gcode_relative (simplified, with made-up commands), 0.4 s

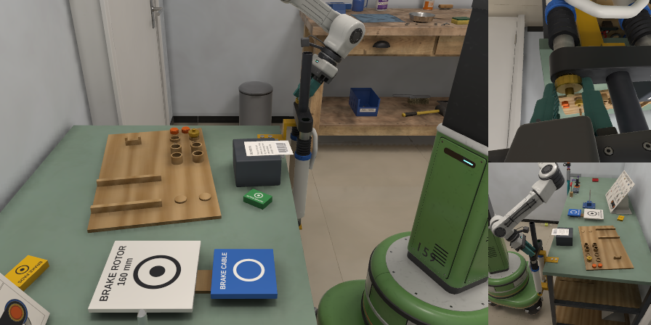R 188 -419 114, 57 -9 -82, 17 99 0, 30. Base. Camera 840 590 558, -36 -79 -49, -91 42 0

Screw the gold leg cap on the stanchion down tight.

G91 G1 X-0.4 Y0.9 Z-0.2 A0.1 B-0.3 C-13.6 S20.2
